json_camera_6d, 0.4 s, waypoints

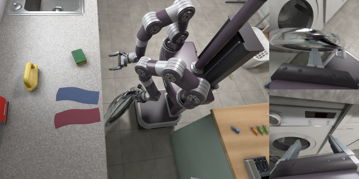R -174 -198 1109, -92 10 38, -5 -99 14, 94. L -6 60 1183, -64 9 76, 67 -43 61, 0. Camera 1717, 11 -42 -90
{"right": {"position": [-0.174, -0.198, 1.109], "rotation": [-0.394, -0.106, -0.913, -0.055, -0.989, 0.139], "gripper": 0.094}, "left": {"position": [-0.006, 0.060, 1.183], "rotation": [-0.384, -0.898, -0.214, 0.666, -0.430, 0.610], "gripper": 0.000}}

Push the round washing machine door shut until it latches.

{"right": {"position": [-0.152, -0.271, 1.144], "rotation": [-0.622, -0.038, -0.782, -0.040, -0.996, 0.080], "gripper": 0.094}, "left": {"position": [-0.057, 0.008, 1.201], "rotation": [-0.384, -0.872, -0.303, 0.610, -0.486, 0.626], "gripper": 0.000}}
